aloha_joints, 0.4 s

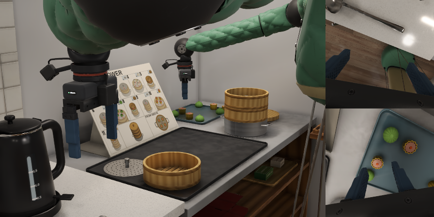R joints 55 64 -71 75 80 -74 -19, 775 -672 110, -1 1 -100, 47 -88 -1, 46. L joints 40 83 -57 136 74 -82 52, 482 406 265, 0 0 -100, 0 -100 0, 110. Torso joints 945. Base. Camera 2 1055 529, 44 -86 -25, -89 -45 -1
[0.691, 1.455, -0.994, 2.379, 1.286, -1.429, 0.916, 1.00, 0.954, 1.125, -1.236, 1.307, 1.390, -1.288, -0.328, 0.42, 0.945, 0.000, 0.000, 0.000]

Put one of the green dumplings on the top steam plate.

[0.689, 1.461, -0.994, 2.386, 1.286, -1.425, 0.919, 1.00, 0.973, 0.981, -1.255, 1.055, 1.381, -1.240, -0.371, 0.42, 0.945, 0.000, 0.000, 0.000]
